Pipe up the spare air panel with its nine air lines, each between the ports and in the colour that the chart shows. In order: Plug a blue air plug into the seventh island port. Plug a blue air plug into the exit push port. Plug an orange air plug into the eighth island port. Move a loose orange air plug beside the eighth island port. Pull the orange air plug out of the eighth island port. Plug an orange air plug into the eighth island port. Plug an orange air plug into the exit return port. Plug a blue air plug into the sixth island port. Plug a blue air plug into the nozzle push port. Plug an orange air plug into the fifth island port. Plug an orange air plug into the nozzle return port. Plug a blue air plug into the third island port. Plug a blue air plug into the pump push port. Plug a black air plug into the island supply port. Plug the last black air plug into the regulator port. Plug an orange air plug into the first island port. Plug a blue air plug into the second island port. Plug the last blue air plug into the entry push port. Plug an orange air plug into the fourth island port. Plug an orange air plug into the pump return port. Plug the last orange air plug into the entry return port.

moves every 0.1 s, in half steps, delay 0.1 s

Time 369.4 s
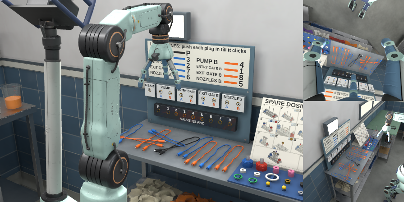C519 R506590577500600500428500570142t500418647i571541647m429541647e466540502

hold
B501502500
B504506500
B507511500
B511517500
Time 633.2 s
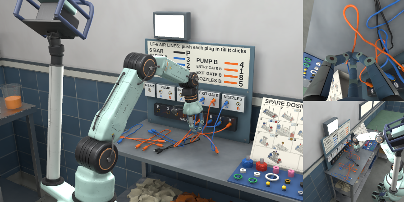C519 R547672652513599493547500588000t500488647i505501649m495502649e486579596

R473486453500560500500
R475490454500560500500
R480494462500550500500
R485496473498536500500
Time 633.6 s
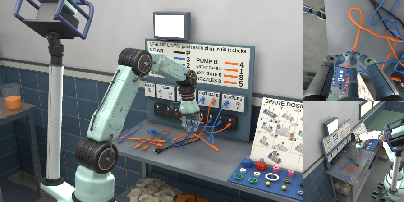C519 R540669641508599489583500556000t500488647i505501649m495502649e482572589

R493498487498520500500
R498500496
hold
R500500500500500502500
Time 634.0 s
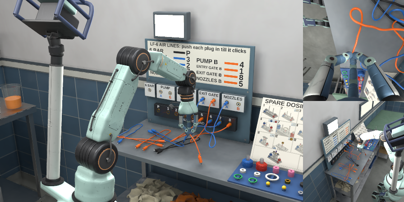C519 R539668638506599487589500545000t500488647i505501649m495502649e481572588

hold
hold
hold
hold
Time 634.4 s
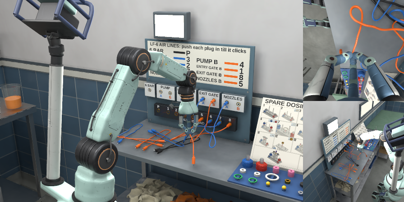C519 R539668638505599487589501545000t500488647i505501649m495502649e482572588

hold
hold
hold
hold
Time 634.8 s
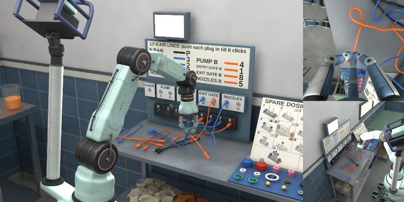C519 R539668638505599487589501545000t500488647i505501649m495502649e482572588

hold
hold
hold
hold
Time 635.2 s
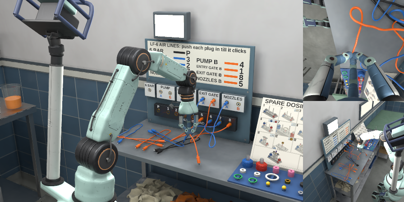C519 R539668638505599487589501545000t500488647i505501649m495502649e482572588

hold
hold
hold
hold
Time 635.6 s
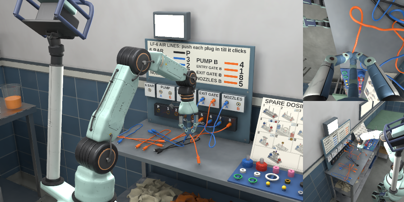C519 R539668638505599487589501545000t500488647i505501649m495502649e482572588

hold
hold
hold
hold
